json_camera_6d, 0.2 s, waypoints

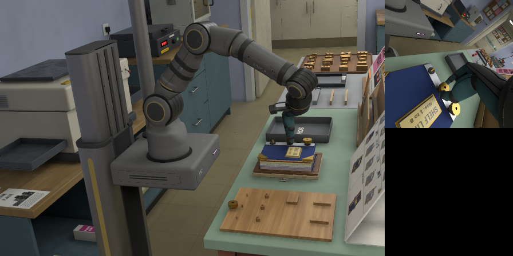R 283 28 1355, 11 94 34, -4 -33 94, 10, tips 13 23 104, 13 53 105, 6 38 52. Base. Camera 588, -10 -94 -34
{"arm": {"position": [0.283, 0.028, 1.355], "rotation": [-0.994, 0.111, 0.002, -0.035, -0.334, 0.942], "gripper": 0.010, "thumb": [0.013, 0.023, 0.104], "index": [0.013, 0.053, 0.105], "middle": [0.006, 0.038, 0.052]}, "base": [0.000, 0.000, 0.000]}

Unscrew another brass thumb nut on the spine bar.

{"arm": {"position": [0.283, 0.028, 1.354], "rotation": [-0.809, 0.279, -0.518, -0.578, -0.219, 0.786], "gripper": 0.000, "thumb": [0.013, 0.036, 0.101], "index": [0.015, 0.039, 0.101], "middle": [0.006, 0.038, 0.052]}, "base": [0.000, 0.000, 0.000]}
